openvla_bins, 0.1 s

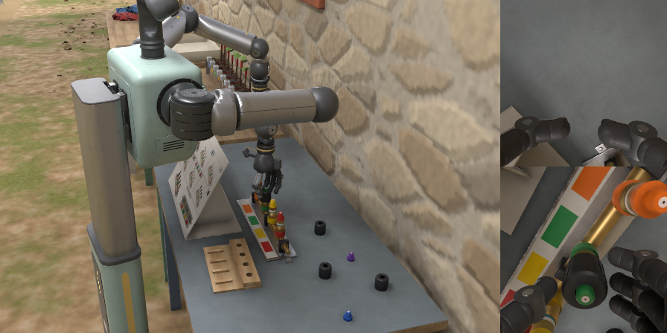R 52 82 1807, 1 90 44, 59 -36 72, 43, tips 0 -31 145, 23 29 147, 0 29 146, -23 28 147. L 39 -157 2098, 1 89 45, 91 17 -37, 20, tips 0 20 129, 23 -102 129, 0 -18 130, -23 -102 129. Base. Camera 1006, 0 -89 -45

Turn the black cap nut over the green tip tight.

128 128 128 128 100 114 86 128 128 128 128 128 128 128 128 128 128 128 128 128 128 128 128 128 128 41 128 128 128 128 128 128 128 128 128 128 128 128 128 128 128
